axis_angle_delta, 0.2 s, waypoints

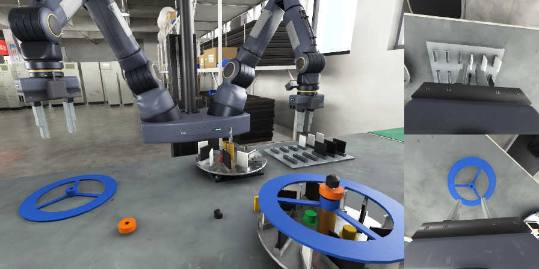R 401 -415 172, 0 0 -100, -61 79 0, 46. L 336 333 86, 0 0 -100, 0 100 0, 19. Base. Camera 975 -228 296, -92 26 -28, 28 96 -3

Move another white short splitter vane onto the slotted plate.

right position: 0.0 0.0 0.0
left position: 0.1 0.0 -0.3; rotation: 0.70 -0.65 -0.30 0.1
base: 0.0 0.0 0.0
